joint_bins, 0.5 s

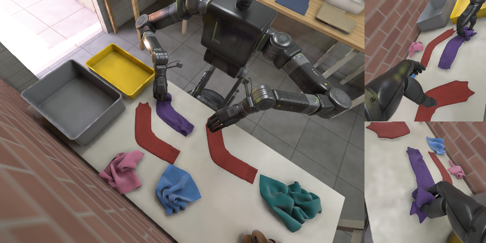R joints 38 52 -51 125 45 -64 22, 402 -142 17, 1 1 -100, 78 63 2, 2, tips 17 45 120, 20 63 125, 4 61 125, -13 59 122, -28 60 109. L joints 88 69 -77 123 83 -62 17, 426 210 183, 0 0 -100, -77 64 0, 89, tips 15 5 124, 21 -99 125, 3 -99 125, -12 -99 122, -27 -99 105. Torso joints 265. Base. Camera 828 231 892, -38 -20 -90, -59 80 7

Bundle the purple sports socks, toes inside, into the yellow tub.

128 127 128 128 128 128 128 0 129 131 127 128 125 127 128 126 128 128 126 128 128 126 128 128 128 128 128 128 128 128 237 128 128 128 128 128 128 128 128 128 128 128 128 128 128 128 128 128 128 128
